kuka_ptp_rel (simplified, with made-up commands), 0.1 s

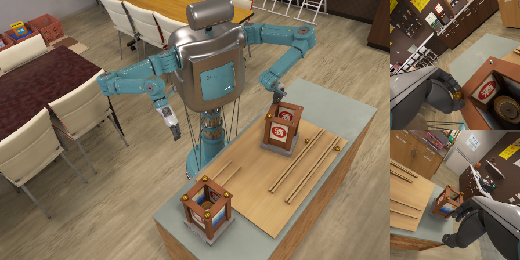R joints 108 89 -88 131 75 -74 44, 400 -361 1156, 0 0 -100, 100 0 0, 46, tips 15 16 124, 21 77 125, 5 77 125. L joints 109 31 -114 112 107 -106 -163, 360 218 1054, 1 0 -100, 50 -86 0, 21, tips 15 -29 124, 24 -64 125, 6 -65 125. Torso joints 381. Base. Camera 1280 -565 2101, -65 22 -73, 42 90 -10

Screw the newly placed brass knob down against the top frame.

R: PTP_REL {A1 0.00, A2 0.05, A3 0.00, A4 0.09, A5 -0.03, A6 -0.01, A7 0.05}
R: GRIP(45.9)
L: PTP_REL {A1 -0.90, A2 1.63, A3 0.60, A4 -3.02, A5 4.12, A6 1.21, A7 7.11}
L: GRIP(24.3)
L: SET_thumb({thumb_x 0.3, thumb_y 1.4, thumb_z 0.1})
L: SET_index({index_x 0.2, index_y -2.4, index_z 0.3})
L: SET_middle({middle_x 0.0, middle_y -2.1, middle_z 0.2})
